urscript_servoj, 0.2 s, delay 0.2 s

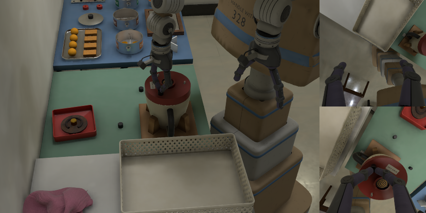R joints 114 9 -115 98 -66 19 -88, 384 -116 206, 1 0 -100, -5 -100 -1, 3, tips 0 -7 145, 0 13 146. L joints 149 27 -119 114 -70 45 -98, 331 224 381, 0 0 -100, 0 -100 0, 126, tips 0 75 146, 0 -74 147. Torso joints 480. Base. Camera 1102 774 1103, -47 -59 -65, -78 63 0
servoj([1.9957, 0.1492, -2.0044, 1.7104, -1.1434, 0.3328, -1.5432]) # right
rq_move(249) # right
set_thumb([0.000, -0.007, 0.145]) # right
set_index([0.000, 0.013, 0.146]) # right
servoj([2.5921, 0.4677, -2.0764, 1.9818, -1.2270, 0.7935, -1.7171]) # left
rq_move(0) # left
set_thumb([0.000, 0.075, 0.146]) # left
set_index([0.000, -0.074, 0.147]) # left
set_torso([0.480])
set_base([0.000, 0.000, 0.0000])

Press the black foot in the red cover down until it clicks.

servoj([1.9864, 0.1461, -2.0111, 1.7049, -1.1422, 0.3299, -1.5473]) # right
rq_move(255) # right
set_thumb([0.000, -0.003, 0.144]) # right
set_index([0.000, 0.003, 0.143]) # right
servoj([2.5921, 0.4645, -2.0786, 1.9747, -1.2285, 0.7963, -1.7228]) # left
set_base([0.000, 0.000, 0.0001])
